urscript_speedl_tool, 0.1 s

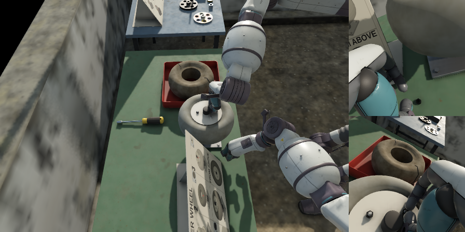R 120 871 708, -14 99 -1, 0 1 100, 0, tips 22 47 134, 27 70 135, 9 54 84. L 214 1009 547, -3 99 13, 97 0 24, 6, tips 24 -39 133, 26 -77 136, 8 -54 93. Base. Camera 1043, -4 80 60, 100 4 0

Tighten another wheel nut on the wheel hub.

speedl(in_tool([0.001, -0.018, -0.019, 0.03, 0.04, -0.01]), a=5) # right
rq_move(255) # right
set_thumb([0.000, 0.000, 0.000]) # right
set_index([0.000, 0.000, 0.000]) # right
set_middle([0.000, 0.000, 0.000]) # right
speedl(in_tool([0.000, 0.000, 0.000, 0.00, 0.00, 0.00]), a=5) # left
rq_move(241) # left
set_thumb([0.000, 0.000, 0.000]) # left
set_index([0.000, 0.000, 0.000]) # left
set_middle([0.000, 0.000, 0.000]) # left
set_base([0.000, 0.000, 0.00])
